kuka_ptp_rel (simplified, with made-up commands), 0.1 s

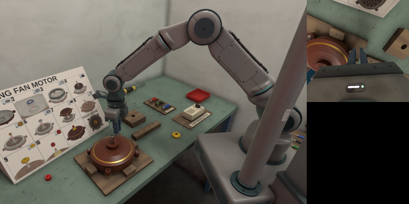R joints -66 43 7 89 -5 48 8, 251 537 63, -1 0 -100, 91 -41 -1, 12. Torso joints 514. Camera -415 515 590, 85 -16 -51, -16 -99 5

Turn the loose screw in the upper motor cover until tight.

PTP_REL {A1 -0.02, A2 -0.62, A3 -0.01, A4 1.14, A5 0.04, A6 -0.55, A7 0.04}
